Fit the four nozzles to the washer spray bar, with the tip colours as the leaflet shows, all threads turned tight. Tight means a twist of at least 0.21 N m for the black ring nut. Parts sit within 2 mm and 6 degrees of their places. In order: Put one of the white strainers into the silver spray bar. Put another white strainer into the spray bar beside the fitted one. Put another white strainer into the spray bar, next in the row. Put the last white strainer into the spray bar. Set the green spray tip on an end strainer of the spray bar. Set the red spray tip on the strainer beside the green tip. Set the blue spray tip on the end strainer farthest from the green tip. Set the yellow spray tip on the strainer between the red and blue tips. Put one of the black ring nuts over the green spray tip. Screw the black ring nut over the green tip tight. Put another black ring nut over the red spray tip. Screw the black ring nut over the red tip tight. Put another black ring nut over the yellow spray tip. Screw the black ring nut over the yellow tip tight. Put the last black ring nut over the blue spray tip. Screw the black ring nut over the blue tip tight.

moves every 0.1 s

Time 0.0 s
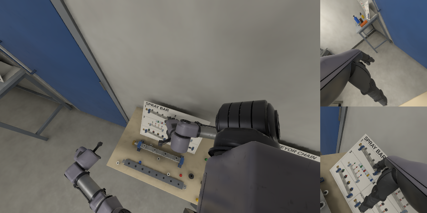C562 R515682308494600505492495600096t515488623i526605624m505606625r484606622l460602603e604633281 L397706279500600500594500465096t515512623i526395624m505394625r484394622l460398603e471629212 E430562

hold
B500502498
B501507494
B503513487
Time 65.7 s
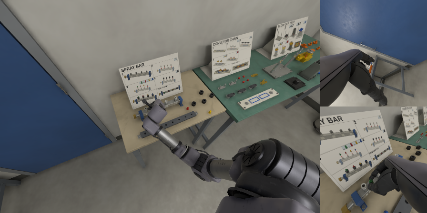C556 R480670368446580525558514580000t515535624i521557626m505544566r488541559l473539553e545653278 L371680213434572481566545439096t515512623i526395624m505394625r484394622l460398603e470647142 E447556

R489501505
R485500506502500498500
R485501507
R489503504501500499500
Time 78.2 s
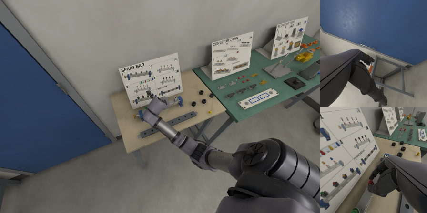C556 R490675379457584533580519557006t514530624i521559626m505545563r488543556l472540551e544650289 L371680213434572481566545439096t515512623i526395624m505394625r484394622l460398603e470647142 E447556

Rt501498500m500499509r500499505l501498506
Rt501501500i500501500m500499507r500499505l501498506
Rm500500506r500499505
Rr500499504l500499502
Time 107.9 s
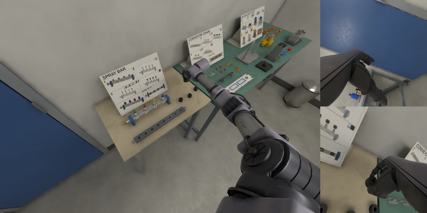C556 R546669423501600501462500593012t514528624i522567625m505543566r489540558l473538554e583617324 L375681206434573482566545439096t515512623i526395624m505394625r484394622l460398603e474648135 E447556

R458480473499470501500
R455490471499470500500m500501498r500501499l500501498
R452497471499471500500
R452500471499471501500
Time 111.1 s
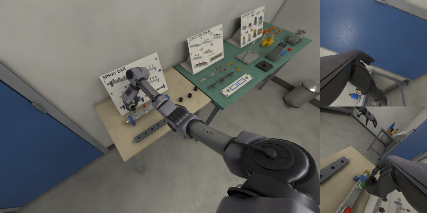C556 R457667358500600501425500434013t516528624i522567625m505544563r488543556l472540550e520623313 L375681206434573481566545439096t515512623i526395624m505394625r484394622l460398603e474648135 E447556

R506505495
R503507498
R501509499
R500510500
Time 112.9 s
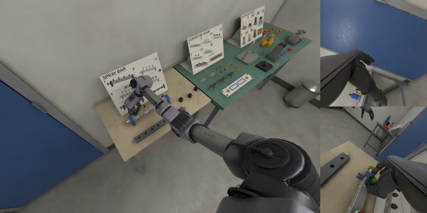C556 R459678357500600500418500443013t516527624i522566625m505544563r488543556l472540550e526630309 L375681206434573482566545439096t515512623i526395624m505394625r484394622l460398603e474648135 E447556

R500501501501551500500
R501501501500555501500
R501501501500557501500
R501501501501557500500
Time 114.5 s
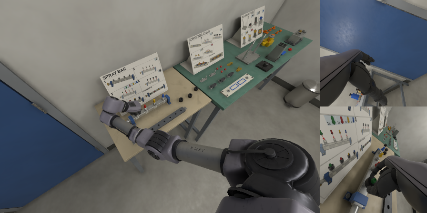C556 R458684356499600501582500557013t515527625i522566625m505544563r488543556l472540550e498630287 L373686206433572482565545439096t515512623i526395624m505394625r484394622l460398603e472654135 E447556

hold
R503501498499501499500
hold
Rt500515495i499489497
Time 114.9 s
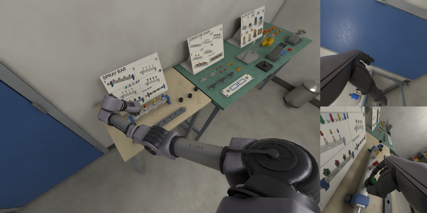C556 R458684356500600501589500545013t516527625i522566625m505544563r488543556l472540550e496626289 L373686206433572482565545439096t515512623i526395624m505394625r484394622l460398603e472654134 E447556

R503501498499498500500t500511497i499492498
R502501499499487500500t500504499i500497499
R501500500499474499500t500500501i500501500
R501501500499460499500t500499500
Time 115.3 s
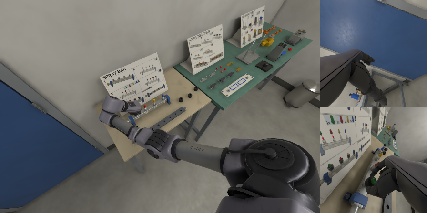C556 R458684356500600500583500556014t516526625i522566625m505544563r488543556l472540550e499632285 L373686206434572482566545439096t515512623i526395624m505394625r484394622l460398603e472654135 E447556

R501501500500451500500i500501500
R502501500500446500500t500500499i500501500
R501500501500444500500t500499500i500502500
R500499502500445501500t500498500
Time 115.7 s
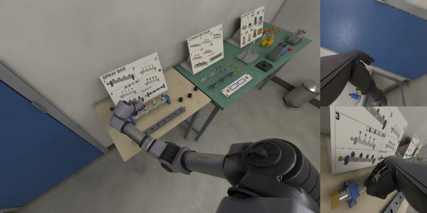C556 R459678357501600499516501599017t516524625i522569625m505544563r488543556l472540550e514641277 L375681206434573481566545439096t515512623i526395624m505394625r484394622l460398603e474648135 E447556

R499499502501445501500t500499500
R499499501501446501500t499498500m500499504r500498503l500499503
R499499501500445501500t499499500m500499507r500497506l501498505
R499498501500445501500t499500500m500498507r500497506l501497506
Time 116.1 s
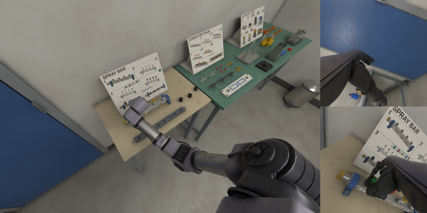C556 R459678357501600500442501581019t515522625i522569625m505543566r488542558l473539553e528646281 L375681206434573482566545439096t515512623i526395624m505394625r484394622l460398603e474648135 E447556

R498498501500444501500m500500506r500499506l500499505
R498498501500444501500m500500505r500500505l500500504
R498498501499445502500
R498498500499445502500r500500502l500500502
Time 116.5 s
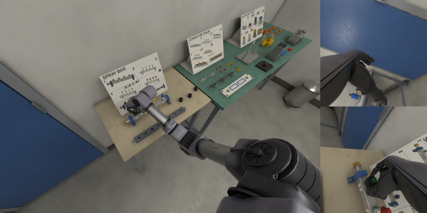C556 R459679357502600500401502514018t515523625i522569625m505543573r489540565l473538559e534642297 L375681206434573482566545439096t515512623i526395624m505394625r484394622l460398603e474648135 E447556

R498498500500446501500
R498498500500446501500
R498498499499447501500
R498497500499454501500
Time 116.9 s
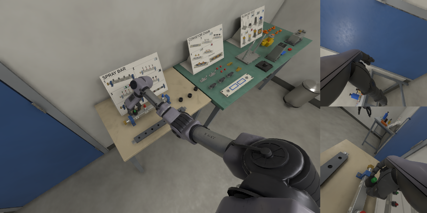C556 R458679357501600501415502448018t515523625i523570625m505543574r489540566l473538560e522627310 L375681206434572481566545439096t515512623i526395624m505394625r484394622l460398603e474648135 E447556

R498497499499463501500
R499498498499477501500
hold
hold
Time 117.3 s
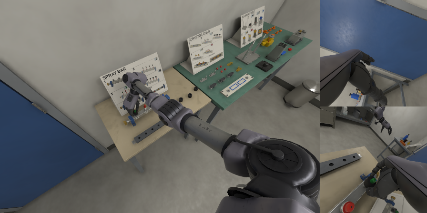C556 R457684356500600500446500416018t515523625i523570625m505543574r489540566l473538560e510618314 L374687206433572482565545439096t515512623i526395624m505394625r484394622l460398603e472654135 E447556

hold
R499500500501505500500t500502500i500501501
R499500500501511500500t500505500i500497501
R501501500500518500500
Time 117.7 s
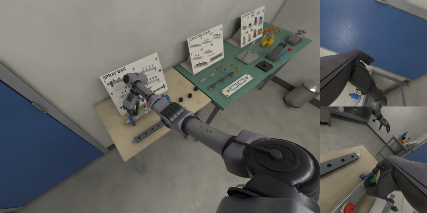C556 R457684356500600501439501420017t515524625i523570626m505543574r489540566l473538560e513623313 L374687206434572482566545439096t515512623i526395624m505394625r484394622l460398603e472654135 E447556

R501500501500526500500t501504499i500497499
R501501501500538500500t501509498i499494498m500500498r500500499l500500498
R501501500500547501500t501502499i500497499m500501500r500500501l500499500
R501501499500552501500i500498500l500500501
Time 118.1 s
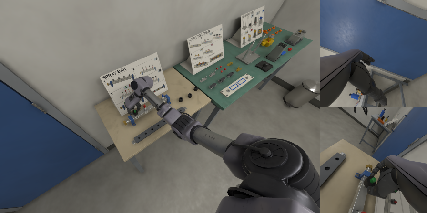C556 R458684357501600501408501462014t514526624i522567625m505543573r489540565l473537559e527639306 L374687206434573482566545439096t515512623i526395624m505394625r484394622l460398603e472654134 E447556

R501501500500553501500t502508498i499493498m500501500r500500499l500501500
R501500500500552501500t503514497i499488497m500500497r500500497l500500498
R501500499501552501500t503517495i499485495l500500497
R500500499501552500500t503517495i499485495m500500497r500500497
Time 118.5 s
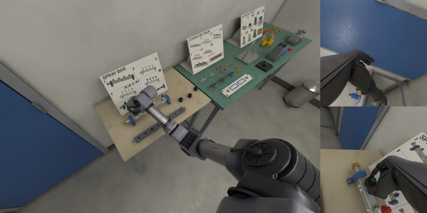C556 R459678357500600499407500538013t514527624i522567625m505544571r489540564l473537558e535645292 L375681206434573481566545439096t515512623i526395624m505394625r484394622l460398603e474648135 E447556

R500500500501552500500t504516496m500500497r500500497l500500498
R500500500501553500500t504515497m500500497l500500498
R500500499501553499500i499486496m500500497r500500497l500500498
R500500499501553499500
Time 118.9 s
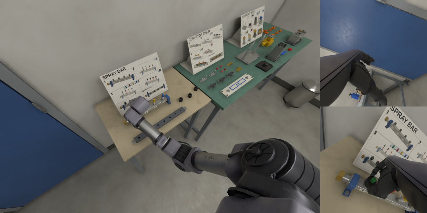C556 R459678357499600499460501592013t514527624i522567625m505544568r489540561l473537555e525646278 L375681206434572481566545439096t515512623i526395624m505394625r484394622l460398603e474648136 E447556

R499500499501553499500t504514496i499487496m500500497r500501497l500501498
R499500499501553499500t503512497i499489497m500500497r500501497l500501498
R499500499500553498500t503511497i499490497l500501498
R499500499500553498500t503510498i499491498m500501498r500501498l500501498
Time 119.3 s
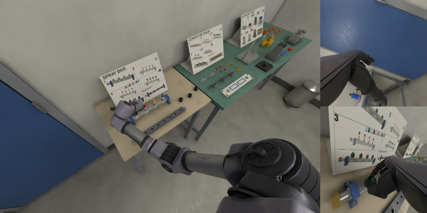C556 R459678357499600500537501593013t514527624i522567625m505544564r488541557l473538553e511638278 L375681206434572481566545439096t515512623i526395624m505394625r484394622l460398603e474648136 E447556

R499500500500550499500m500501498
R499500500500544499500r500501499l500501499
R500500500500536498500
R500499500500521498500t504510498r500501500l500501499
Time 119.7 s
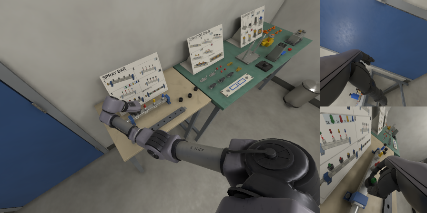C556 R458684356499600501586500551014t513527624i522567625m505545562r488542556l472540551e497629287 L374687206433572482565545439096t515512623i526395624m505394625r484394622l460398603e472654135 E447556

R501499500499508499500i499492498
R501500500t504509498
Ri499493498
R500500500500497500500t502506499i499494499
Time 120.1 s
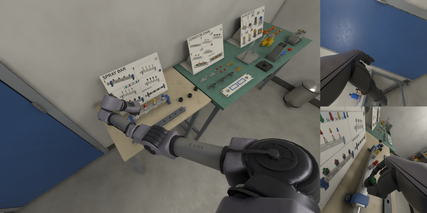C556 R459678356500600500589500546014t514527624i522567626m505545562r488543556l472540551e496620290 L375681206434572481566545439096t515512623i526395624m505394625r484394622l460398603e474648135 E447556

R501500501500487500500t501502500i500498500
R501500501500475500500t500499500i500501500
R500501501500461500500
R500501501500452499500t499500500i500501500
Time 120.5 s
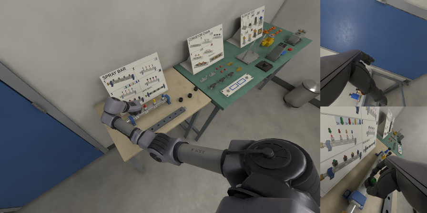C556 R459678357499600500568501573017t515525625i522568626m505545562r488543556l472540551e503630284 L375681206434572481566545439096t515512623i526395624m505394625r484394622l460398603e474648135 E447556

R501501500500447499500t499499500i500501500
R501500501500445500500t499498500i500502500
R501500501500447501500
R500500502500446501500t500499500m500500501
